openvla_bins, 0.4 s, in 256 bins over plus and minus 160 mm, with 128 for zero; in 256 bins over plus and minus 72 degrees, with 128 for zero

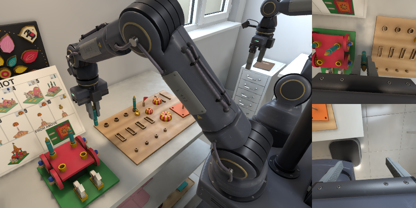R 435 -183 881, -3 82 57, 71 -38 59, 110. L -221 36 714, -3 82 57, 71 -39 59, 13. Base. Camera 600, 3 -82 -57

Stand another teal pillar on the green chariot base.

128 128 128 128 128 128 255 99 163 70 128 128 128 0 128 128 128
